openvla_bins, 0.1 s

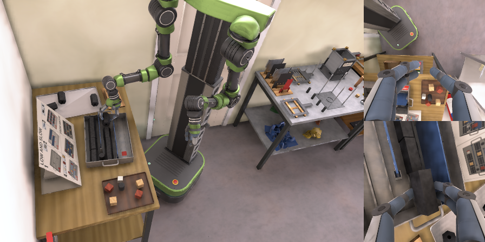R -468 -18 1785, -46 82 35, -84 -28 -46, 36, tips 0 -26 145, 12 26 147, -12 29 147. L 44 108 1534, -16 64 75, 26 76 -59, 21, tips 0 20 146, 12 -18 146, -12 -19 147. Base. Camera 1484, 16 -64 -76

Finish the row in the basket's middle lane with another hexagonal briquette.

127 131 132 129 128 129 44 128 128 128 128 128 128 128 128 128 128 128 128 128 128 128 42 128 128 128 128 128 128 128 128 128 128 128 128
